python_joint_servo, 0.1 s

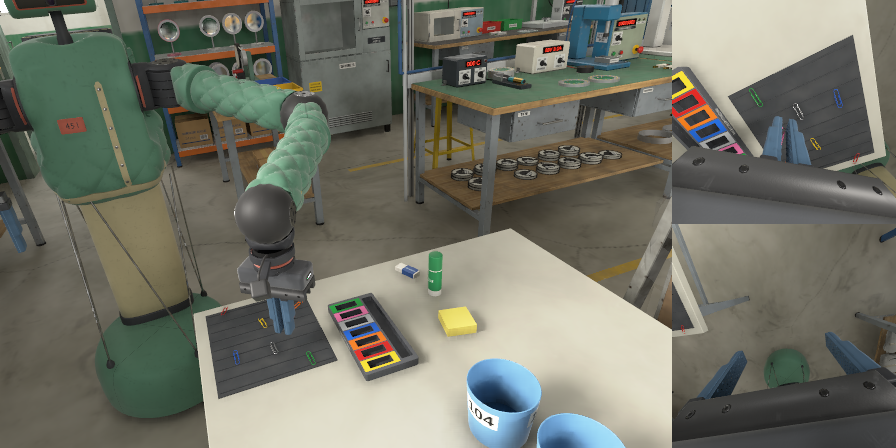R joints 95 39 -84 97 94 -98 58, 816 -157 228, 0 0 -100, 0 -100 0, 110. L joints 84 31 -85 64 85 -89 -11, 1003 253 50, 0 0 -100, -68 -73 0, 8. Torso joints 582. Camera 1589 116 539, -82 34 -46, 42 90 -8
right.servo_j([1.659, 0.686, -1.475, 1.692, 1.649, -1.709, 1.015])
right.gripper.move(0.110)
left.servo_j([1.465, 0.543, -1.489, 1.112, 1.475, -1.546, -0.187])
left.gripper.move(0.008)
torso.move(0.582)

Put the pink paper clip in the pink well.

right.servo_j([1.659, 0.685, -1.475, 1.691, 1.649, -1.709, 1.014])
left.servo_j([1.469, 0.606, -1.498, 1.132, 1.484, -1.540, -0.547])
left.gripper.move(0.009)
